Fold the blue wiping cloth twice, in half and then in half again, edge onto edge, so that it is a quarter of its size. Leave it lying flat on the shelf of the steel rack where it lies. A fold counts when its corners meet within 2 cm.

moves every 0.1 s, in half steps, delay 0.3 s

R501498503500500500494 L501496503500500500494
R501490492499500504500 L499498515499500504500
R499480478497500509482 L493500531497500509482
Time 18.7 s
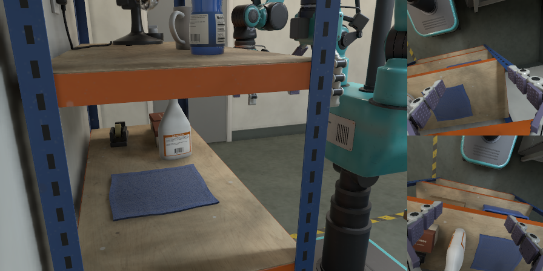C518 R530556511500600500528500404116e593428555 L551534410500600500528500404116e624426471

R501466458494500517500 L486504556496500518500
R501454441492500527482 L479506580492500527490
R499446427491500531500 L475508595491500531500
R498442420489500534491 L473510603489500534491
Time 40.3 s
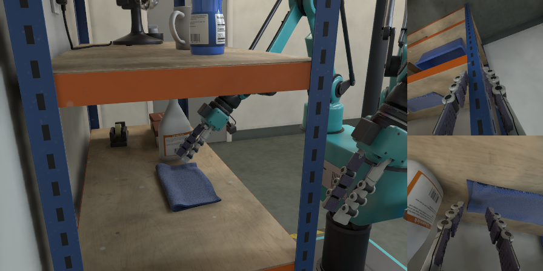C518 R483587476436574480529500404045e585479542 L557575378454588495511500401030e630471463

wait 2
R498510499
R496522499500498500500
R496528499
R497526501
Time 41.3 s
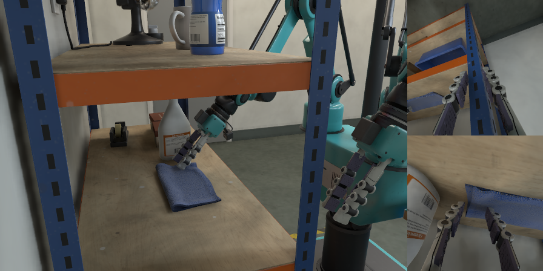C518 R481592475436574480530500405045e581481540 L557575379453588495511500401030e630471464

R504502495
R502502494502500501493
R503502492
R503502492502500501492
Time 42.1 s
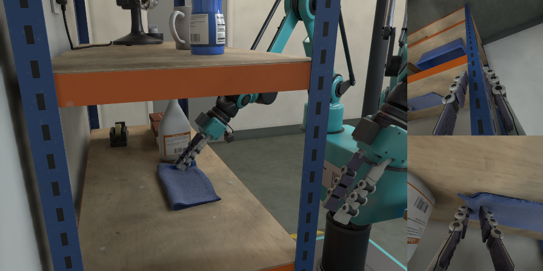C518 R482593473436574479531500405015e580482538 L557575379453588495511500401030e630471463

R505502491
R505502491
hold
R501502496
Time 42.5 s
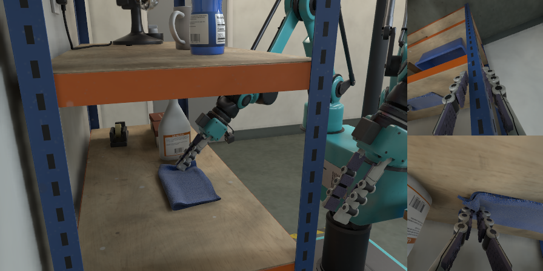C518 R482593472436574479531500405009e580482538 L557575379453588495511500401030e630471463

hold
hold
R502484494499500502500
R505464487500500506500
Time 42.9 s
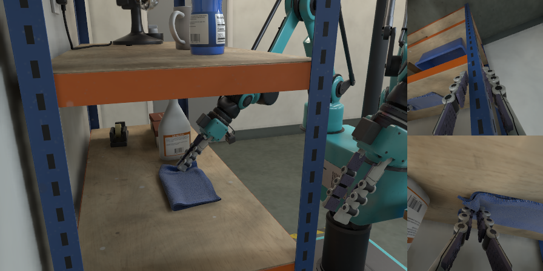C518 R483593471436574479531500405009e580483537 L557575379453588495511500401030e630471463

R511442470502500511500
R519428454508500514500
R524422441515500516500
R526426431520498516500
R527434422523498517500
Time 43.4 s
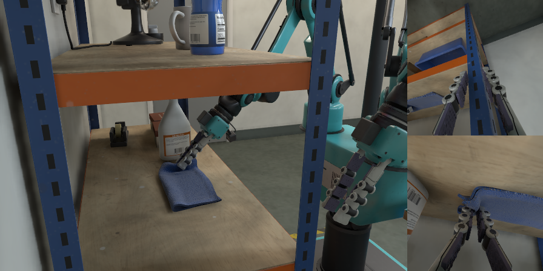C518 R483589468434573479531501405008e582481538 L557575378454588495511500401030e630471463

R529446417528498517500
R530468413532500516500
R531492411534500517500
R528516412537500516500
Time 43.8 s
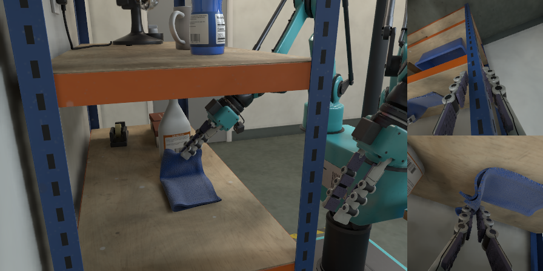C518 R487577458429569486531513406008e588480535 L557575379454588495511500401030e630471464

R528534419538500514495
R524544430534500512500
R520550446528500510500
R515546461521498508500
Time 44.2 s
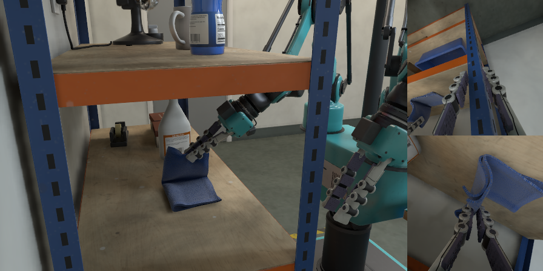C518 R492575443423563499529534410008e588487523 L557575379454588495511500401030e630471464

R512536474515498506500
R507520486509500503500
hold
hold
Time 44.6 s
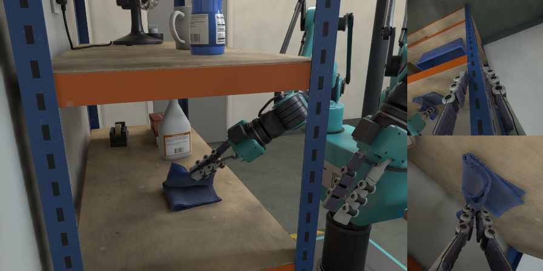C518 R495583432419558510526551418004e587499510 L557575378454588495511500401030e630471464

hold
hold
hold
hold
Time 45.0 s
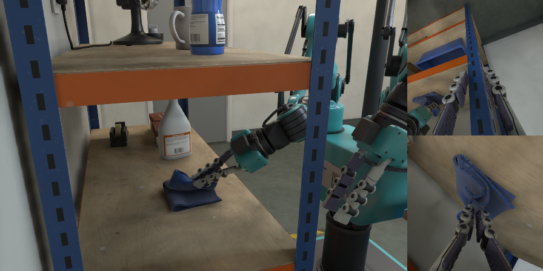C518 R496586430418556512525554420004e587503507 L557575379453588495511500401030e630471464

R499496502
hold
hold
R499496502500500500516
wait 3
R505490491496500499504
R512480473491500497500
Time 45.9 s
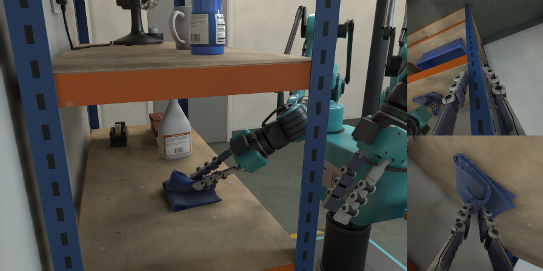C518 R495586430418556512526554420021e587503507 L557575379453588495511500401030e630471464

R528466459483500494510
R548452456475500493500
R569444474473500492508
R588444505476500491500
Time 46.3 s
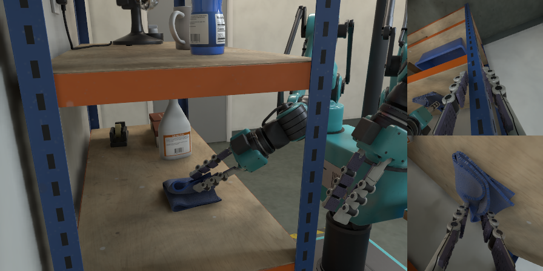C518 R496585429419557511526553419024e587503507 L557575379453588495511500401030e630471464

R596450534481500489505
R598458551485502484500
R598466564489504479506
R598472570491508473500
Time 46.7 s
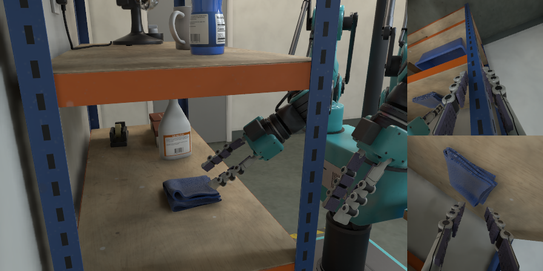C518 R505577423421561503528540413043e592496511 L557575378453588495511500401030e630471464

R593476571491508471503
R584480567493508472500
R568484557494506475500
R554486545497506480500
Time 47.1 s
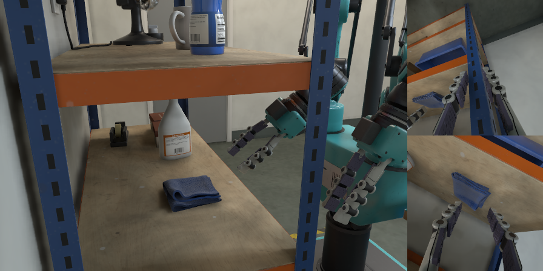C518 R521572432428570499530530409054e599484523 L557575379453588495511500401030e630471464

R538490531499504487500
hold
R510496508500502496503
hold
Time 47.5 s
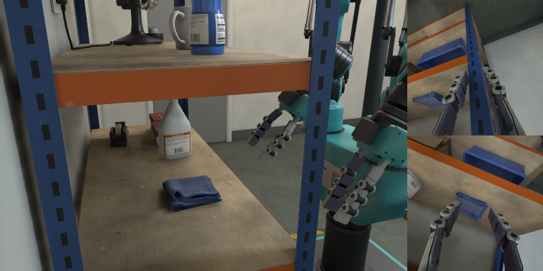C518 R534569442439579499530522407058e604477534 L557575379453588495511500401030e630471464

R501496503500500500500
hold
hold
hold
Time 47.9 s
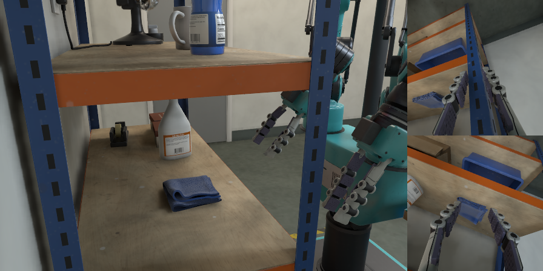C518 R536569444442581499530521407058e604476536 L557575379453588495511500401030e630471464

hold
hold
hold
hold
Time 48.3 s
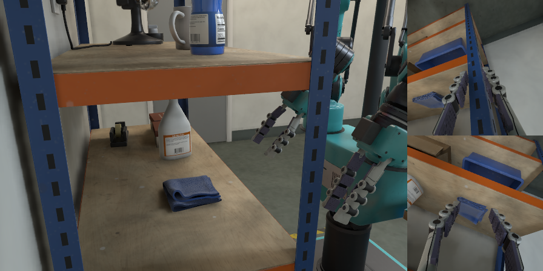C518 R536569444441581499530521407061e605476536 L557575379453588495511500401030e630471464

hold
hold
hold
hold
